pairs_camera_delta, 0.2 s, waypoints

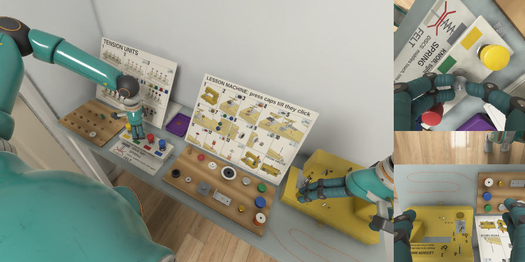R 315 174 417, -6 65 75, -90 -37 25, 126, tips 0 -75 146, 12 74 147, -12 74 147. L -235 11 780, -6 66 75, -18 -75 64, 13, tips 0 17 130, 12 -14 131, -12 -13 131. Base. Camera 656, 6 -65 -75

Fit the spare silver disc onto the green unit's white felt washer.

L: position x=-1 y=+6 z=+7 rotation rx=+0.1 ry=+0.0 rz=+0.0 grip=-3 thumb thumb_x=+0 thumb_y=-2 thumb_z=-1 index index_x=+0 index_y=+2 index_z=-1 middle middle_x=+0 middle_y=+1 middle_z=-1
